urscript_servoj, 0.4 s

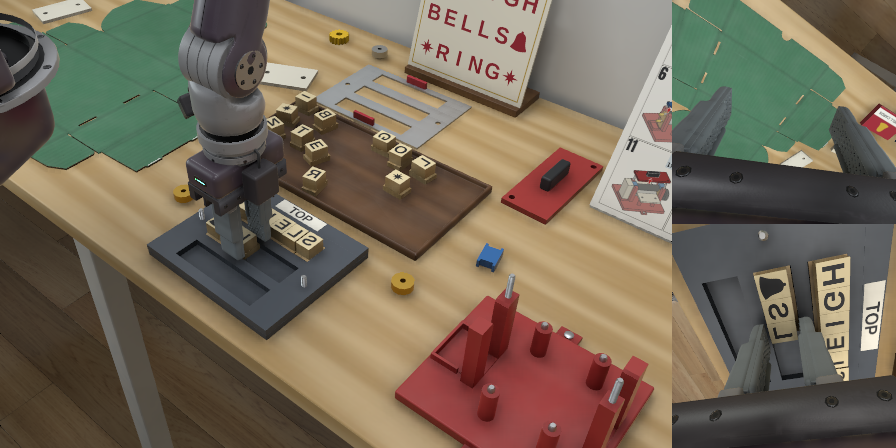R joints 22 56 28 116 0 -21 93, 278 -275 836, 1 0 -100, 91 -41 1, 30. L joints 1 24 27 93 0 36 -1, 459 198 1052, 0 0 -100, 0 100 0, 94. Torso joints 833. Base. Camera -277 -563 1396, 71 23 -66, 30 -95 -1
servoj([0.3802, 0.9817, 0.4896, 2.0285, -0.0067, -0.3672, 1.6213]) # right
rq_move(174) # right
servoj([0.0246, 0.4149, 0.4771, 1.6174, -0.0012, 0.6325, -0.0237]) # left
rq_move(0) # left
set_torso([0.833])
set_base([0.000, 0.000, 0.0000])

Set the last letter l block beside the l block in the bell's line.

servoj([0.4131, 0.9241, 0.4157, 2.0102, -0.0052, -0.2051, 1.6204]) # right
servoj([0.0239, 0.4161, 0.4766, 1.6161, -0.0016, 0.6334, -0.0227]) # left
set_base([0.000, 0.000, 0.0002])
